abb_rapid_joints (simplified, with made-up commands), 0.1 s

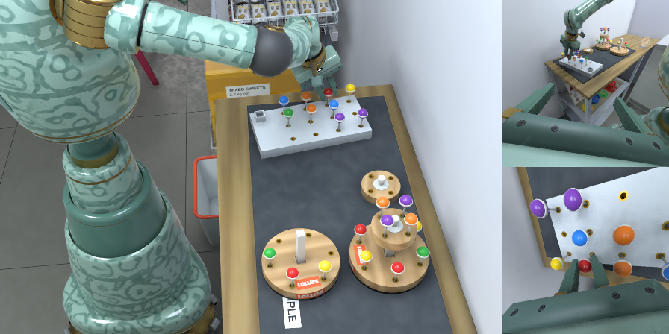R joints 73 36 -103 78 74 -65 2, 551 -259 78, 33 -9 -94, -90 26 -34, 22. L joints 6 65 -42 124 124 -27 96, 315 133 199, 27 -90 -35, -96 -20 -22, 110. Torso joints 452. Base. Camera -205 -1184 1095, 33 59 -73, 84 -54 -6
T_ROB_R: MoveAbsJ [73.0,36.4,-103.0,78.4,74.1,-65.1,1.6], v10, fine, tool0;
T_ROB_R: g_MoveTo 22.5;
T_ROB_L: MoveAbsJ [5.5,65.3,-42.2,124.3,123.8,-26.8,96.0], v10, fine, tool0;
T_ROB_L: g_MoveTo 110.0;
Set_torso [451.9];
Set_base [0.0,0.0,0.0];

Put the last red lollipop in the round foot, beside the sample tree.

T_ROB_R: MoveAbsJ [73.7,36.6,-103.4,78.9,74.6,-65.4,1.9], v30, fine, tool0;
T_ROB_R: g_MoveTo 18.5;
T_ROB_L: MoveAbsJ [5.5,65.2,-42.2,124.2,123.8,-26.9,95.9], v10, fine, tool0;
Set_torso [452.7];
Set_base [0.0,0.1,0.0];
